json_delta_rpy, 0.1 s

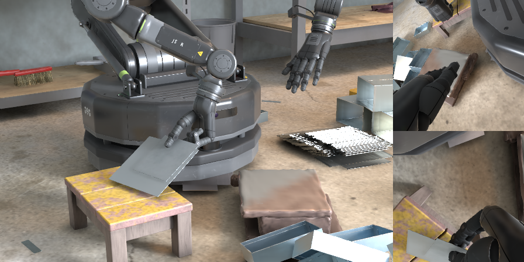R 377 -191 193, 8 -91 -40, -3 40 -92, 0, tips 14 39 124, 24 51 125, 7 52 124, -10 42 56, -22 41 51. L 287 281 262, -6 13 -99, -41 90 14, 29, tips 55 -104 75, 26 -142 100, 4 -153 102, -18 -145 97, -39 -121 88. Camera 1593 -786 657, -84 46 -30, 49 87 -2

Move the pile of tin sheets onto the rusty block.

{"right": {"position": {"x": 9.4, "y": 2.0, "z": 0.5}, "rotation": {"roll": -0.1, "pitch": -0.5, "yaw": 5.5}}}
